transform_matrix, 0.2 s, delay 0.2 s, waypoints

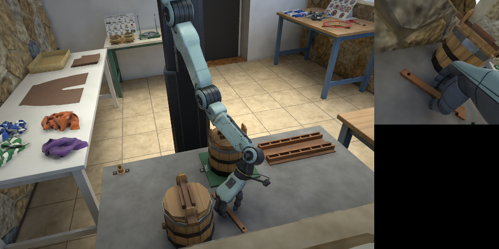R 627 179 11, 0 0 -100, 48 -88 0, 36, tips 20 29 149, 30 83 150, 8 84 150, -13 48 80. Base. Camera 1330 89 935, -83 -7 -56, -2 100 -8
matrix: 0.876 0.482 0.003 0.627 0.482 -0.876 0.003 0.179 0.005 -0.001 -1.000 0.011; gripper: 0.036; thumb: 0.020 0.029 0.149; index: 0.030 0.083 0.150; middle: 0.008 0.084 0.150; ring: -0.013 0.048 0.080
base: 0.000 0.000 0.000

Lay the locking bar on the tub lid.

matrix: 0.871 0.491 -0.005 0.627 0.491 -0.871 0.002 0.179 -0.004 -0.004 -1.000 0.009; gripper: 0.025; thumb: 0.020 0.034 0.149; index: 0.030 0.077 0.150; middle: 0.008 0.077 0.150
base: 0.001 0.000 -0.001
